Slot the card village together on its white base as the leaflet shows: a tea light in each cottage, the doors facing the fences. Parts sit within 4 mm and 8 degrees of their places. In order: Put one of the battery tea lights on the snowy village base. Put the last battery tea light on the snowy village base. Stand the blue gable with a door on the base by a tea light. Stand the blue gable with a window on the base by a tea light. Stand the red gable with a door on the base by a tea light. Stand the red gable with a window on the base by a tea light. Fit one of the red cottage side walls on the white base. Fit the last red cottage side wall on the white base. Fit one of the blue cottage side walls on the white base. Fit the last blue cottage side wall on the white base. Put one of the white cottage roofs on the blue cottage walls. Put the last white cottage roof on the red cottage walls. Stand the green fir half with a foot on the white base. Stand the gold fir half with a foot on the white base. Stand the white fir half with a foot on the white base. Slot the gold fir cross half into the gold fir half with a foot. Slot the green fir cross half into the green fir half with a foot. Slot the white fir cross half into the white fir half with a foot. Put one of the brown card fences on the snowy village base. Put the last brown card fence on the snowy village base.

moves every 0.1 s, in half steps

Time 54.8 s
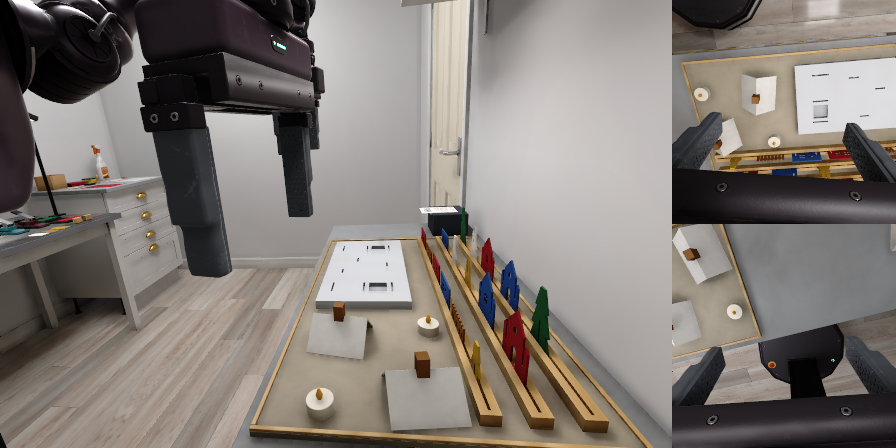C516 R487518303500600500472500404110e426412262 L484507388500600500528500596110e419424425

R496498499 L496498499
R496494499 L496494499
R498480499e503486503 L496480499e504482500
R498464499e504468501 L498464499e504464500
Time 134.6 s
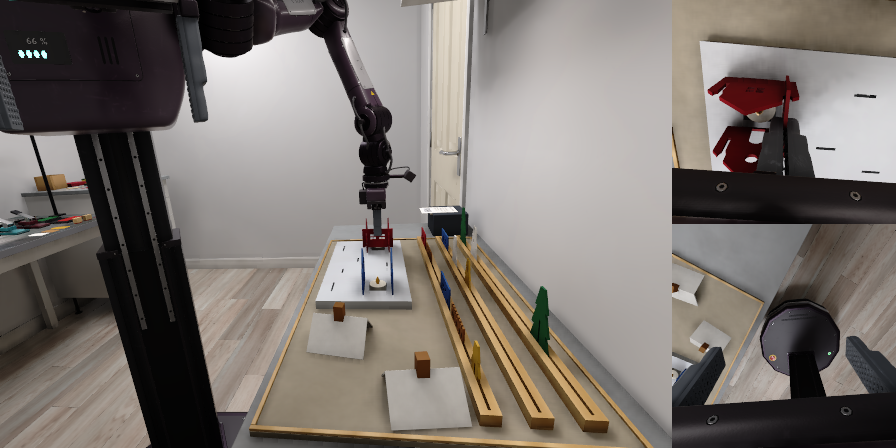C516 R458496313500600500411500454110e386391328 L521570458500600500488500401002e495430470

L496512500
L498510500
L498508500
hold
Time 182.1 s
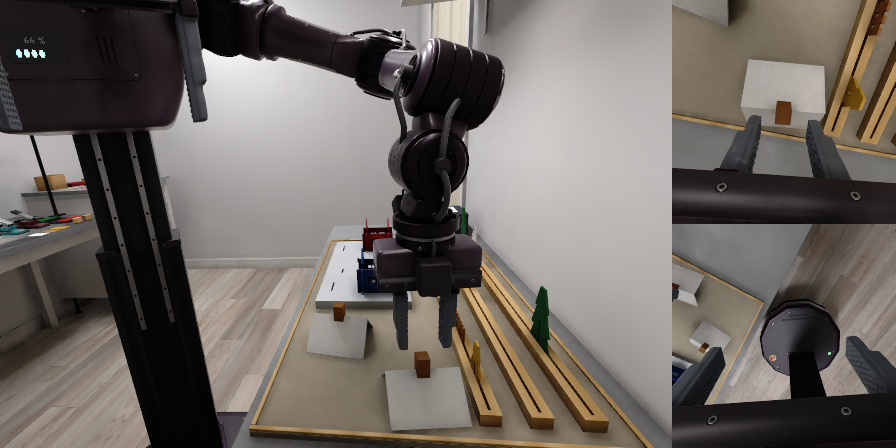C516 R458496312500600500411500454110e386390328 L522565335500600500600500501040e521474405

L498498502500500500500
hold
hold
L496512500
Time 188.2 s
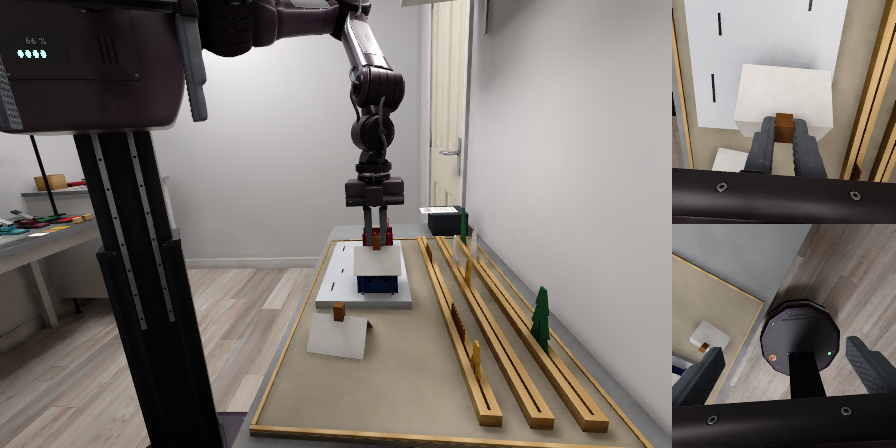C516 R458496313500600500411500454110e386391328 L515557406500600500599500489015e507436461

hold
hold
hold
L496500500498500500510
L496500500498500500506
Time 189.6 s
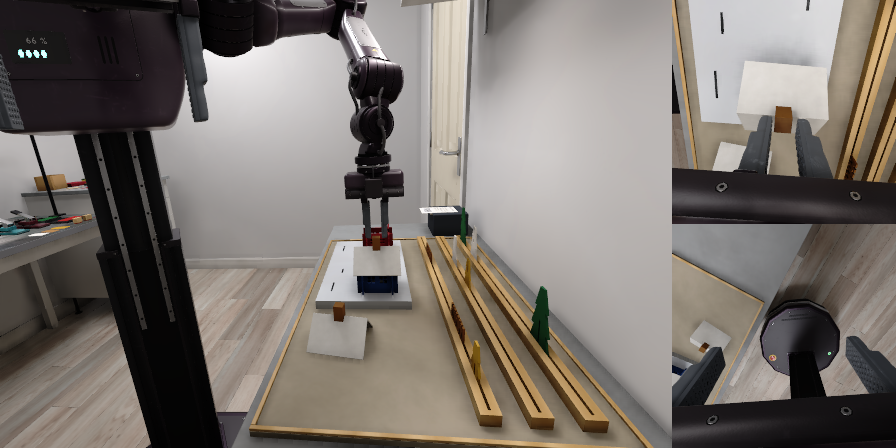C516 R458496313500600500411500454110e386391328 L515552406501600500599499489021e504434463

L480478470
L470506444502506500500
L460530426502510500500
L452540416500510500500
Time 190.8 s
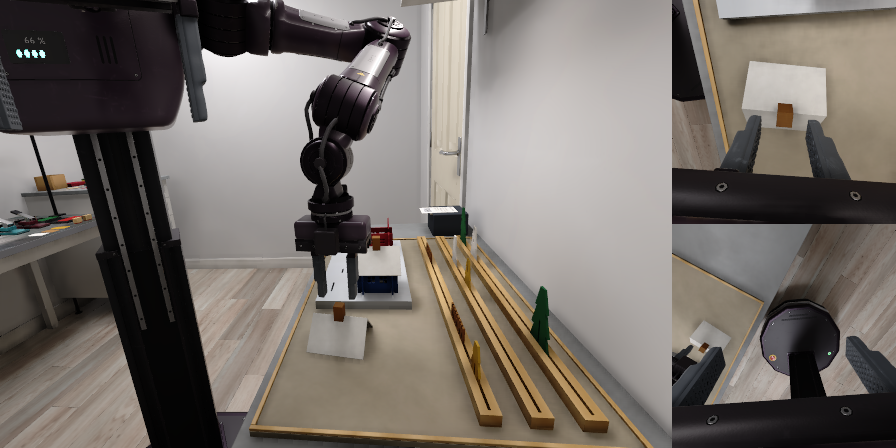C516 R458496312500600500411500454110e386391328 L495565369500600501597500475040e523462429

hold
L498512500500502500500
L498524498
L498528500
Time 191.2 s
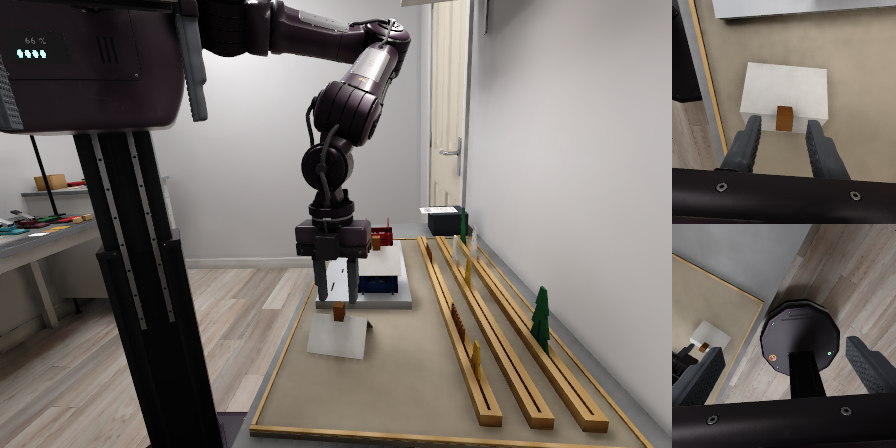C516 R458496313500600500411500454110e386391328 L495568369500600501597500474040e523463428

L498524500
L498518500
L498512500498502500500
L498506502
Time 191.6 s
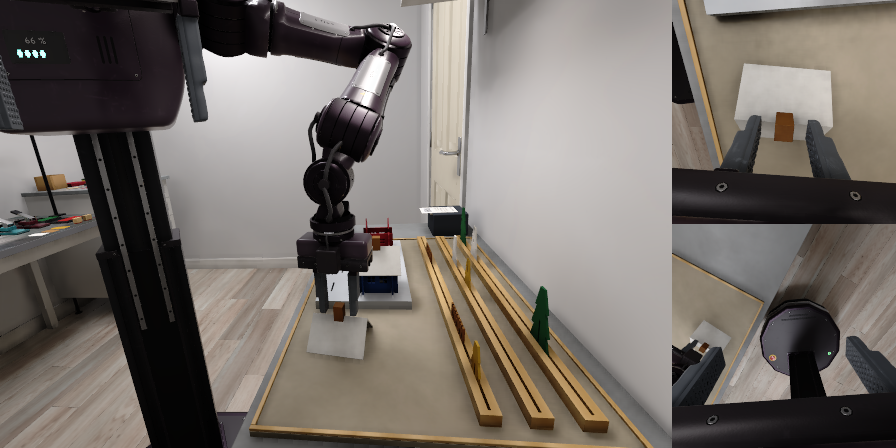C516 R458496313500600500411500454110e386391328 L495573369500600500596500473040e522465427

hold
hold
L498498500500500500472
hold
hold
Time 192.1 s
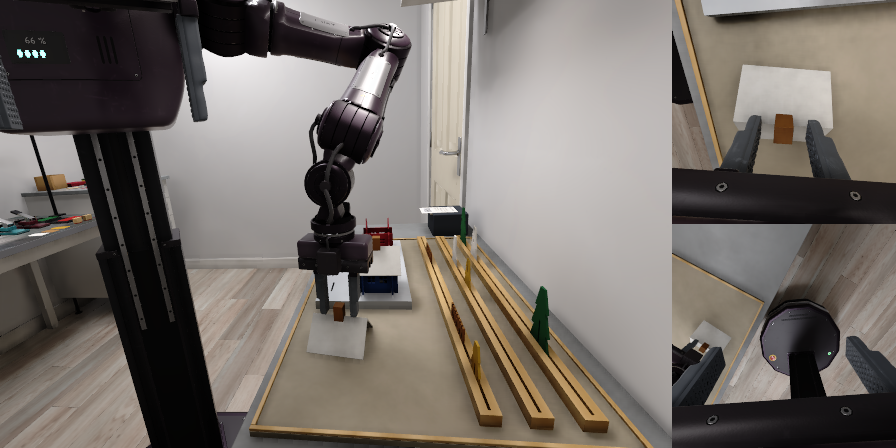C516 R458496313500600500411500454110e386391328 L496573369500600500596500473040e522465427

hold
hold
hold
hold
hold
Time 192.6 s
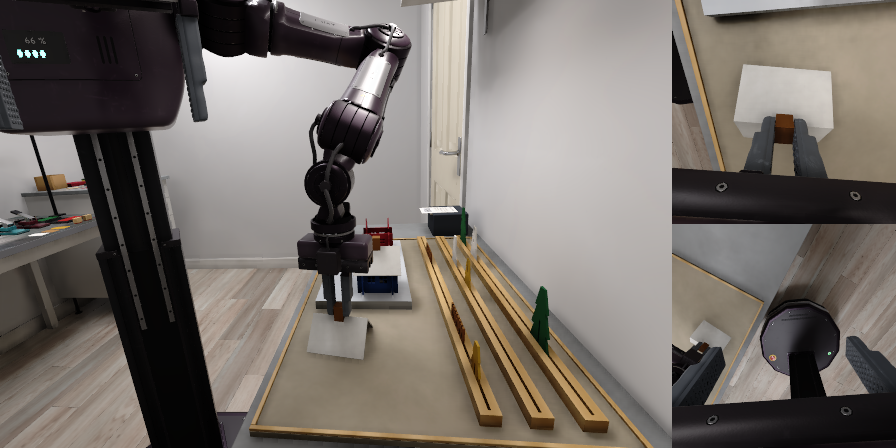C516 R458496313500600500411500454110e386391328 L496573369500600500596500473015e522465427

L498468502500500498496
L498436502
L498408502
L498392508
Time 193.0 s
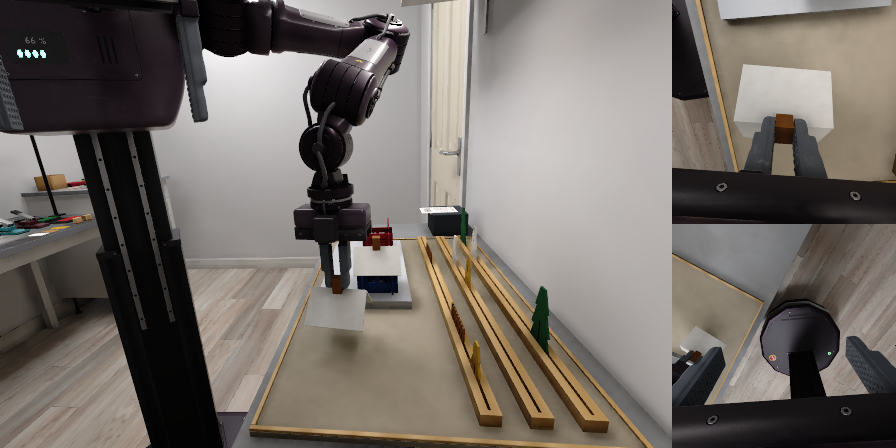C516 R458496313500600500411500454110e386391328 L496557369501600499596499473015e523460430

L506394532502498500500
L514408560
L520432586500496502500
L526458606500494502500e433432620
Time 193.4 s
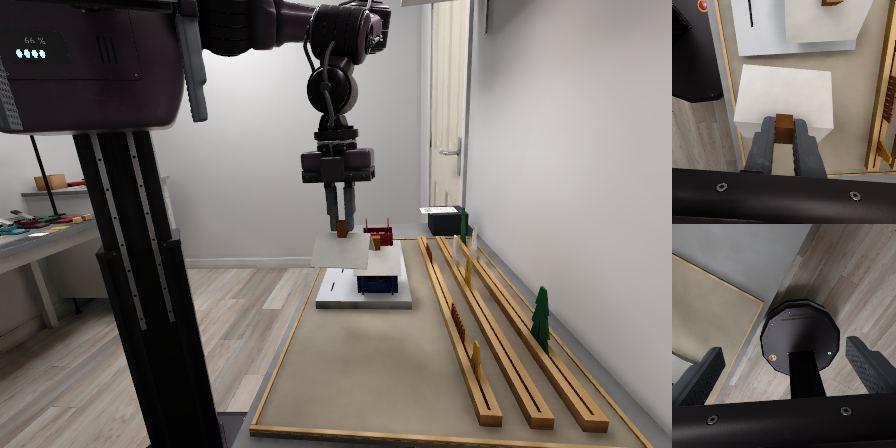C516 R458496313500600500411500454110e386391328 L500540384500600500597500475015e517447447

L527478614500494500500e415434616
L527490616500496500500e406438596
L527496616502496500500e402440580
L529496614500494500500e400446562
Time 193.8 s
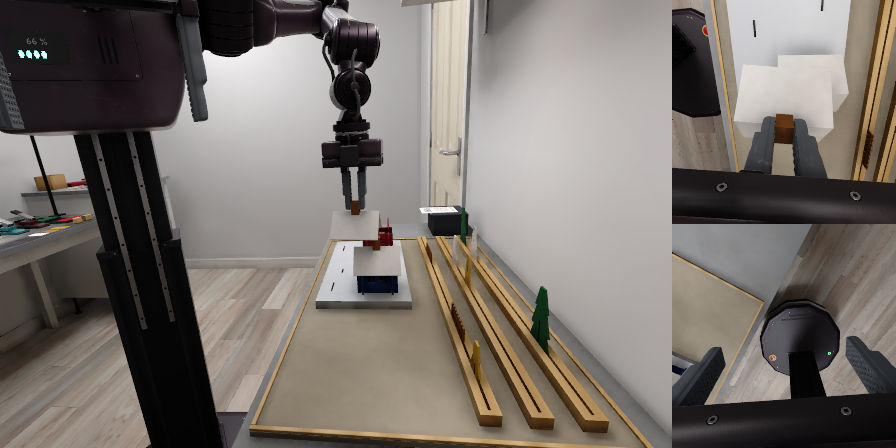C516 R458496313500600500411500454110e386391328 L506538410500600500598500479015e496432470

L529498614500494500500e404452548
L529498616500494500500e414460534
L530498616500494498500e424466522
L530500616500496498500e438474514
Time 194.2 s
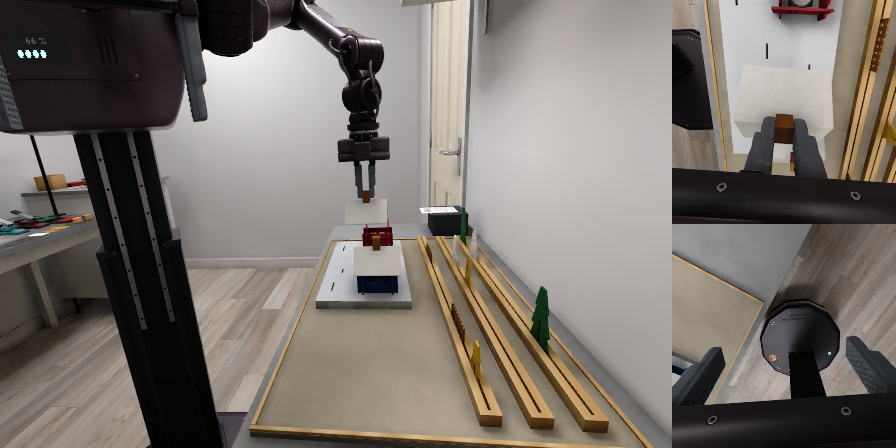C516 R458496313500600500411500454110e386391328 L514538435500600500599500484015e475423478

L530504614502496500500e460486508
L528514612502494500500e486480496
L526532606500494500500e524468478
L524546592e556472466
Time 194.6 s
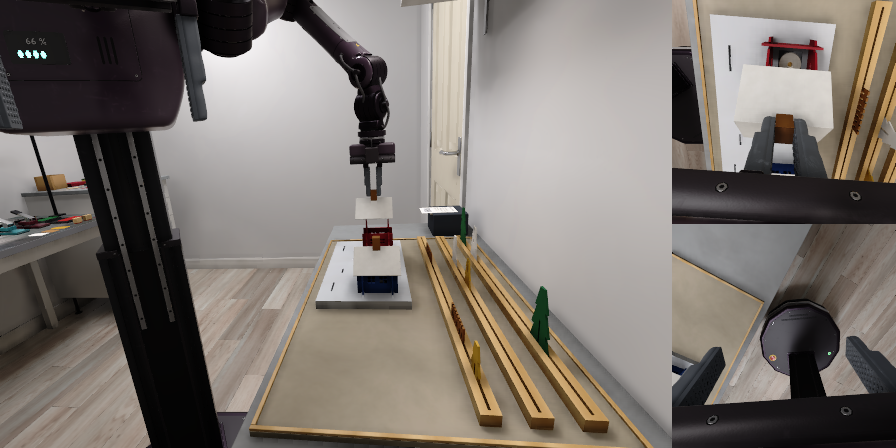C516 R458496313500600500411500454110e387391328 L520543460499600500599501487015e472417477

L516552560e554498478
L506546528
L498526508
hold
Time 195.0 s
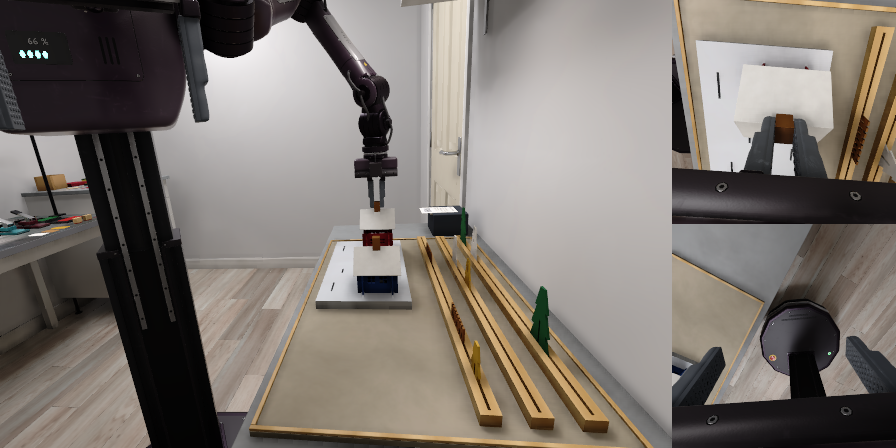C516 R458496313500600500411500454110e386391328 L522552466500600500599500487015e480419475

L494498500
hold
hold
L500502500500498500500
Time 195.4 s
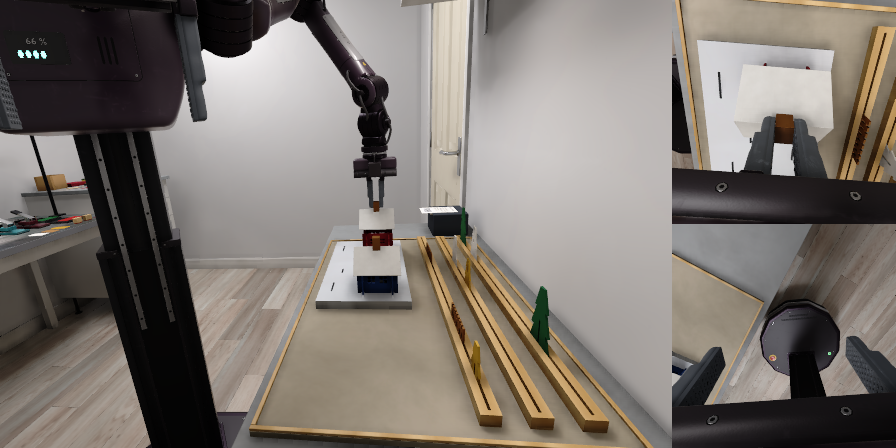C516 R458496313500600500411500454110e386391328 L522551465500600500599500487015e480419475

L500506500
L498506500
L496506500
L496506500
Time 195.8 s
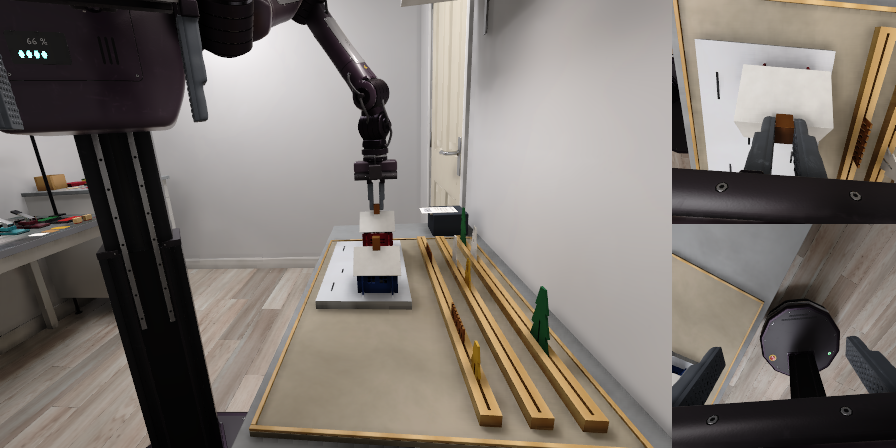C516 R458496313500600500411500454110e386391328 L522553465500600500599500488015e481420475

L498506500
L498506500
L498508500
L498508502
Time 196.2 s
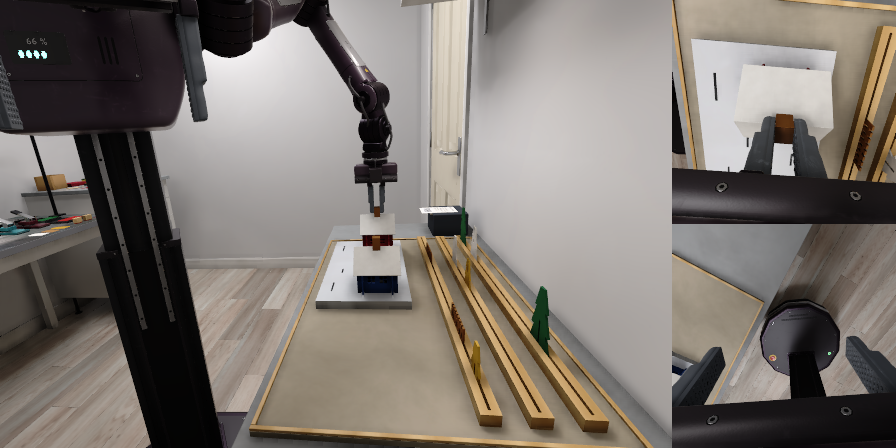C516 R458496313500600500411500454110e386391328 L522555465500600500599500488015e482421475

L496506502
L496506500
L498506500
hold
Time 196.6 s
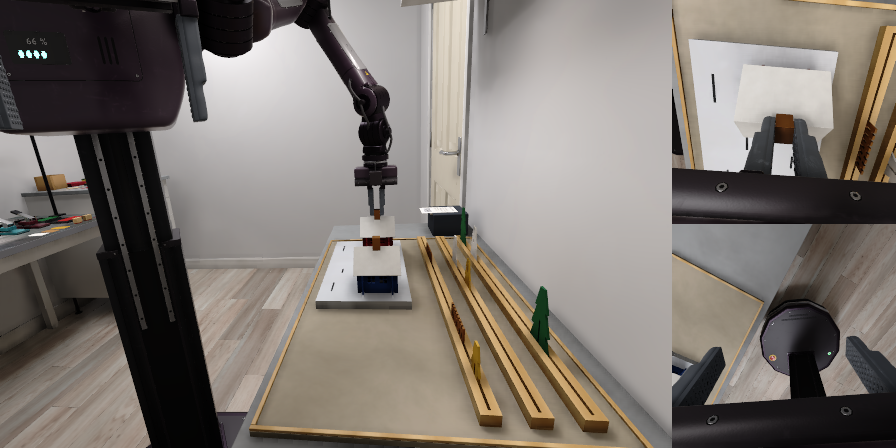C516 R458496313500600500411500454110e386391328 L522557465500600500599500488015e483422475

hold
hold
L496500500500500500510
L496500500500500500506
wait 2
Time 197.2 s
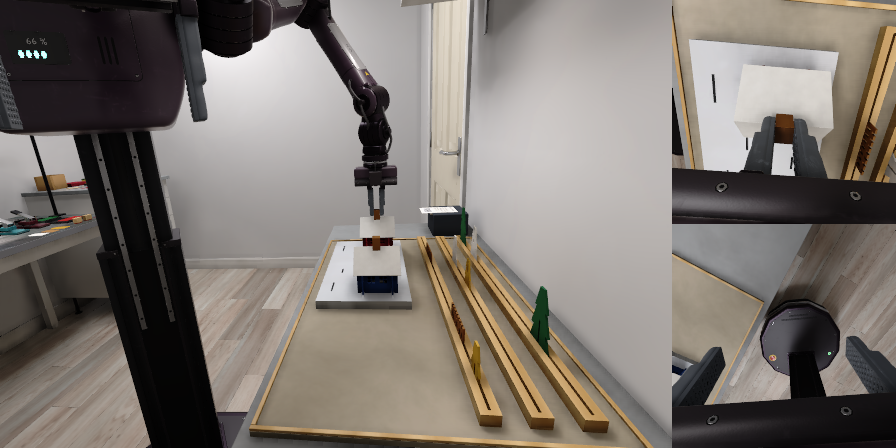C516 R458496313500600500411500454110e386391328 L522557465500600500599500488015e483423475

hold
hold
L498498502
hold
hold
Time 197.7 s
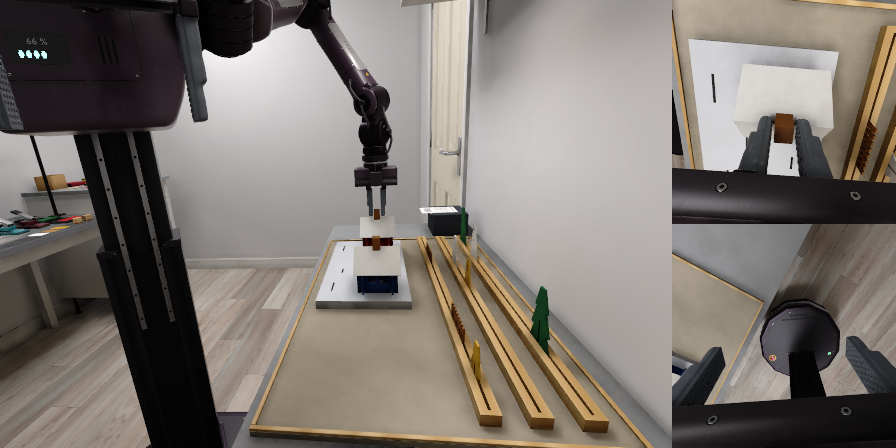C516 R458496313500600500411500454110e386391328 L522557465500600500599500488021e484423475

L498474502
L504452500
L524458500
L548476502
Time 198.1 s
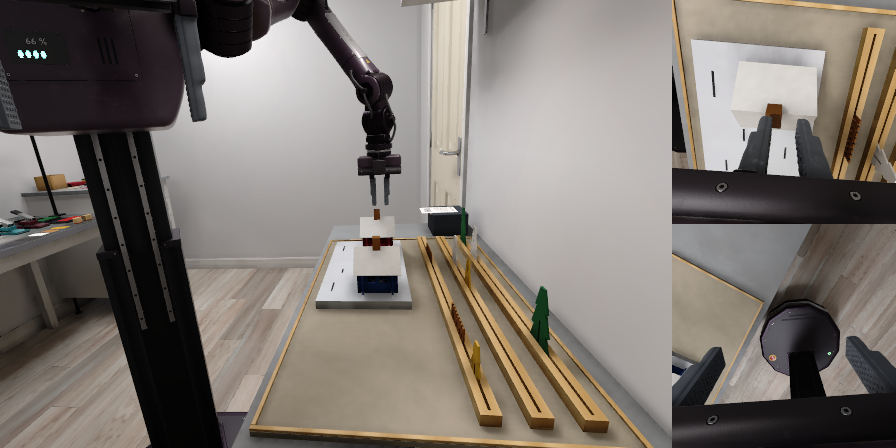C516 R458496313500600500411500454110e386391328 L526549465500600500599500488021e481419474

L578494504500498500500
L600506504
L608508504
L606506504
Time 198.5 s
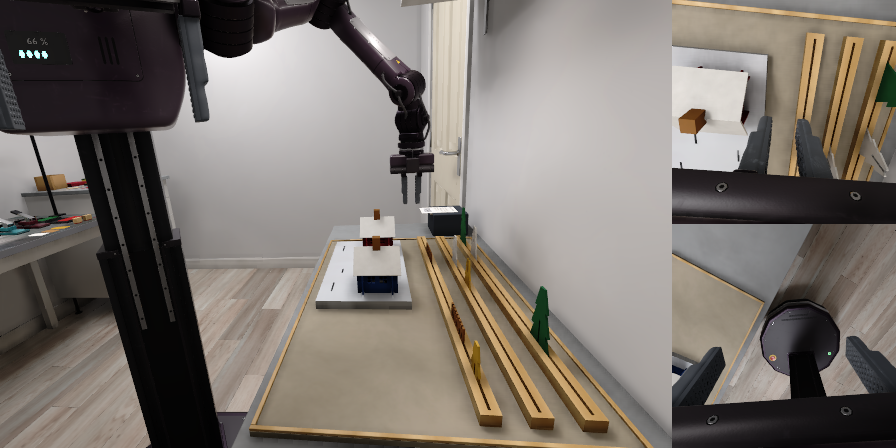C516 R459496313500600500411500454110e387391328 L549551466499600500599501489021e493425470

L604506504
L604506504
L602506504
L598506506
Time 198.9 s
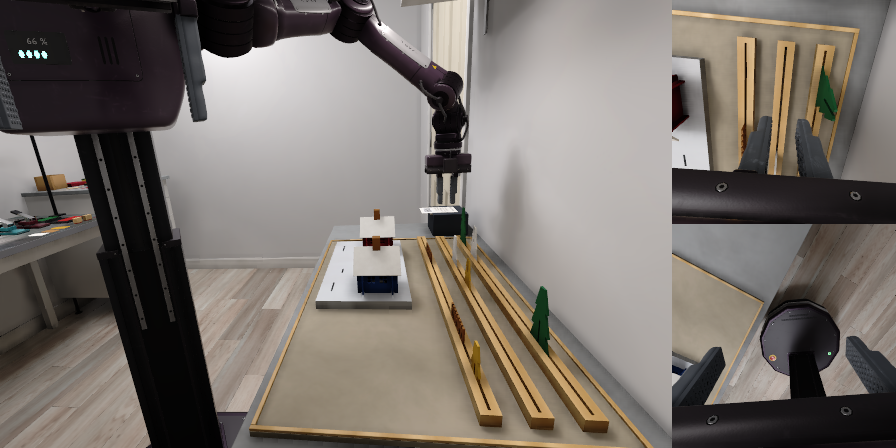C516 R458496313500600500411500454110e386391328 L572553467499600500599501489021e508436460

L578504506
L552502504
L524498502
hold
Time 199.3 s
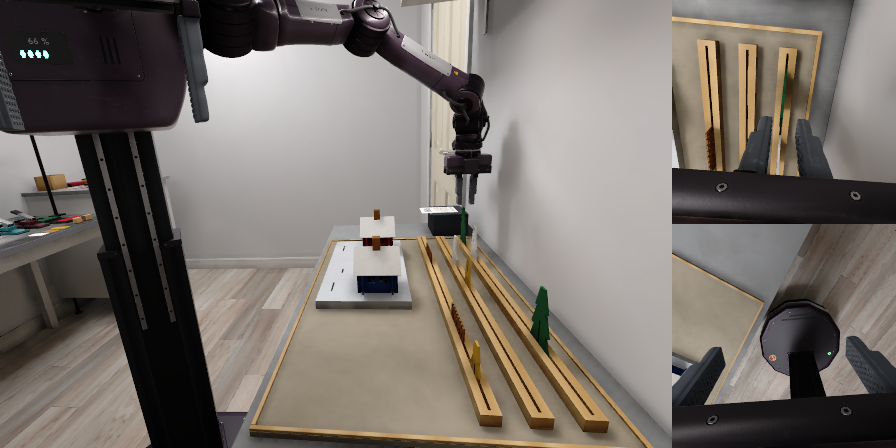C516 R458497313500600500411500454110e386391328 L583554468499600500599501489021e515446451

hold
hold
L498516502
L498532502
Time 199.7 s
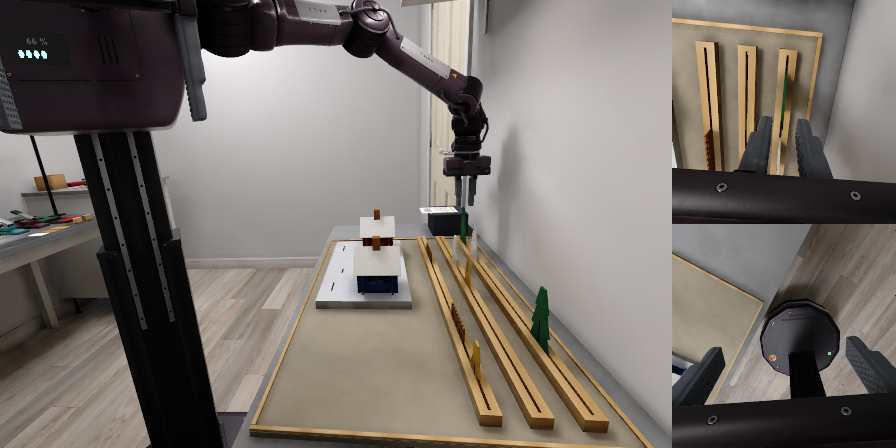C516 R458496313500600500411500454110e386391328 L583556468500600500599500489021e516446450

L498536500
L496532502500500498500
L494524502
L494514500
